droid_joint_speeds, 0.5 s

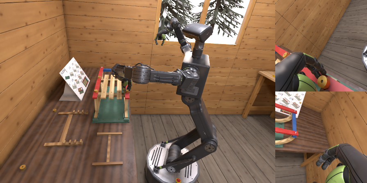R joints 85 78 -30 114 85 -114 38, 360 -403 479, 0 0 -100, 98 -18 0, 34, tips 15 22 125, 24 71 126, 6 72 126, -10 40 66, -22 39 60. L joints 106 43 -117 91 139 -58 -71, 461 141 220, -2 1 -100, 17 99 0, 31, tips 15 -23 124, 24 -70 126, 6 -70 125, -10 -40 66, -21 -40 59. Torso joints 457. Base. Camera 65 1186 831, 25 -84 -48, -94 -32 7

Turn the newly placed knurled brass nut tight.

[-0.01, 0.00, 0.00, 0.00, 0.00, 0.01, 0.00, 0.64, 0.000, 0.000, 0.000, 0.000, 0.000, 0.000, 0.000, 0.000, 0.000, 0.000, 0.000, 0.000, 0.000, 0.000, 0.000, 0.59, -0.03, -0.74, 0.59, -0.59, 1.07, 1.68, 0.68, 0.000, 0.000, 0.000, 0.000, 0.000, 0.000, 0.000, 0.000, 0.000, 0.000, 0.000, 0.000, -0.001, 0.002, 0.001, 0.003, 0.000, 0.000, 0.000]
